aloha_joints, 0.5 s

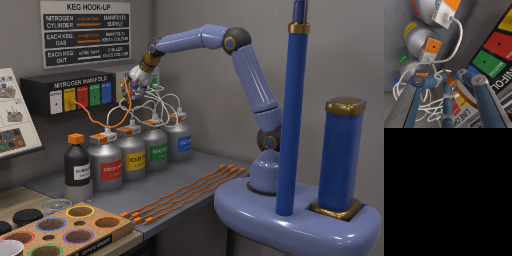R joints -11 20 -9 84 -2 40 8, 678 22 346, 59 -4 -80, 80 -5 60, 9, tips 0 -9 144, 13 6 145, -13 6 145. Torso joints 581. Base. Camera -568 1346 702, 56 -79 -26, -81 -58 2
[-0.193, 0.342, -0.162, 1.465, -0.039, 0.704, 0.147, 0.07, 0.000, -0.009, 0.144, 0.013, 0.006, 0.145, -0.013, 0.006, 0.145, 0.581, 0.000, 0.000, 0.000]

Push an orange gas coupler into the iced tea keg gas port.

[-0.170, 0.418, -0.156, 1.581, -0.023, 0.500, 0.134, 0.00, 0.000, 0.000, 0.139, -0.005, -0.003, 0.134, 0.005, -0.003, 0.135, 0.581, 0.000, 0.000, 0.000]
